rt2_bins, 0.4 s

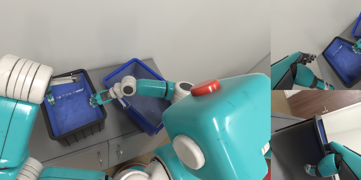R 376 152 98, 28 28 -92, -16 96 25, 28, tips 10 11 82, 14 49 83, 3 49 83, -8 49 81, -19 48 72. L 313 278 350, -1 0 -100, -98 -19 1, 63, tips 10 8 81, 14 -69 82, 3 -70 83, -8 -70 80, -19 -69 68. Camera 59 202 696, 47 -31 -83, -36 -92 14

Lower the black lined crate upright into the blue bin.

0 128 128 123 128 128 128 204 128 133 128 128 122 128 128 123 128 128 122 128 128 124 128 128 128 128 128 128 128 0 128 128 128 128 128 128 128 128 128 128 128 128 128 128 128
